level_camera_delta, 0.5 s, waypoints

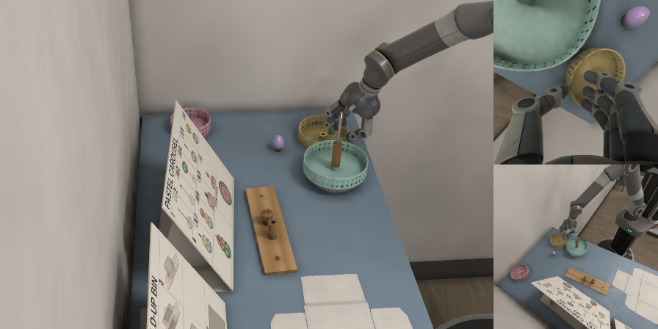R 305 1176 1703, -26 94 23, -71 -34 62, 24, tips 0 -24 176, 30 22 178, 0 23 178, -30 22 178. Base. Camera 1245, 1 61 79, 100 -1 0

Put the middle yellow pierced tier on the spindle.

R501535498499501500501t500500500i500500500m500500500r500500500
